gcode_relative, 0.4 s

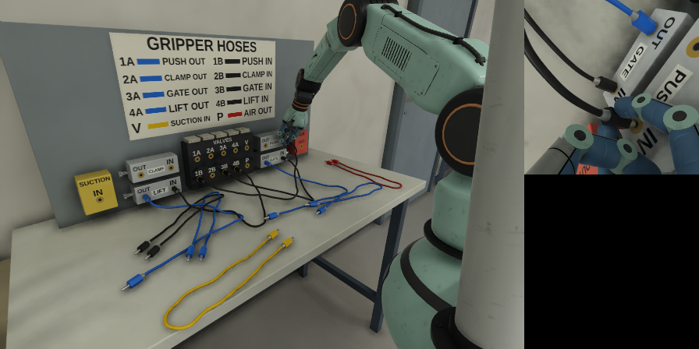R 658 -265 121, 35 1 -94, 94 0 35, 20, tips 0 28 99, 15 3 144, -11 2 141. Base. Camera -104 485 413, 72 -58 -37, -63 -78 -1

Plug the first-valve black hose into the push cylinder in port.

G91 G1 X0.8 Y-1.2 Z-1.5 A-0.2 B-4.7 C0.1 S5.1
